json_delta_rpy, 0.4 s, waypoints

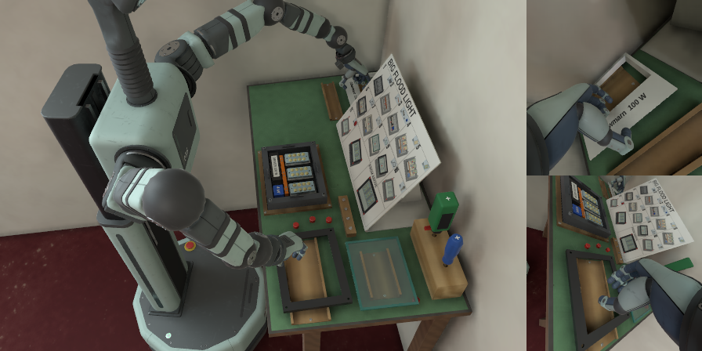R 377 -199 893, 0 0 -100, 61 79 0, 25, tips 13 21 104, 18 58 105, 4 58 106, -10 59 103. L 553 510 816, -15 -20 -97, -96 -18 19, 36, tips 13 -6 94, 13 -73 95, 5 -37 63, -8 -34 56. Base. Camera 458 -741 1869, -13 63 -77, 99 11 -8

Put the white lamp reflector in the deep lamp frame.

{"right": {"position": {"x": -0.1, "y": 0.3, "z": -0.2}, "rotation": {"roll": 0.1, "pitch": 0.0, "yaw": 0.0}, "thumb": {"thumb_x": 0.2, "thumb_y": 0.4, "thumb_z": 0.0}, "index": {"index_x": -0.1, "index_y": -0.7, "index_z": 0.0}, "middle": {"middle_x": 0.0, "middle_y": 0.1, "middle_z": 0.0}, "ring": {"ring_x": 0.0, "ring_y": 0.1, "ring_z": 0.0}}, "left": {"position": {"x": 1.1, "y": -1.5, "z": -22.7}, "rotation": {"roll": 0.4, "pitch": -0.2, "yaw": 0.0}, "thumb": {"thumb_x": 0.0, "thumb_y": 0.2, "thumb_z": 0.0}, "index": {"index_x": 0.0, "index_y": -0.3, "index_z": -0.2}, "middle": {"middle_x": 0.0, "middle_y": 0.8, "middle_z": -0.5}, "ring": {"ring_x": 0.0, "ring_y": 0.0, "ring_z": 0.3}}}
